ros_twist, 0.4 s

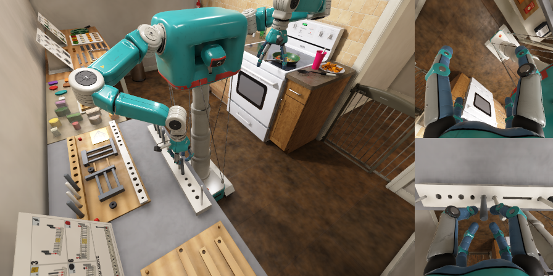R 367 -331 142, -1 1 -100, -69 73 2, 33, tips 0 -23 123, 23 0 123, 0 23 123, -23 0 123. L 330 151 445, 0 0 -100, 0 -100 0, 126, tips 0 73 123, 73 0 123, 0 -73 123, -73 0 123. Base. Camera 858 -546 764, -59 42 -69, 56 83 3

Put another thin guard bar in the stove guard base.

right_twist: {linear: {x: -0.055, y: -0.175, z: 0.081}, angular: {x: -0.02, y: 0.01, z: -0.02}}
right_gripper: {position: 0.033}
right_thumb: {thumb_x: 0.000, thumb_y: 0.000, thumb_z: 0.000}
right_index: {index_x: 0.000, index_y: 0.000, index_z: 0.000}
right_middle: {middle_x: 0.000, middle_y: 0.000, middle_z: 0.000}
right_ring: {ring_x: 0.000, ring_y: 0.000, ring_z: 0.000}
left_twist: {linear: {x: 0.000, y: 0.000, z: 0.000}, angular: {x: 0.00, y: 0.00, z: 0.00}}
left_gripper: {position: 0.126}
left_thumb: {thumb_x: 0.000, thumb_y: 0.000, thumb_z: 0.000}
left_index: {index_x: 0.000, index_y: 0.000, index_z: 0.000}
left_middle: {middle_x: 0.000, middle_y: 0.000, middle_z: 0.000}
left_ring: {ring_x: 0.000, ring_y: 0.000, ring_z: 0.000}
cmd_vel: {linear: {x: 0.000, y: 0.000}, angular: {z: 0.000}}
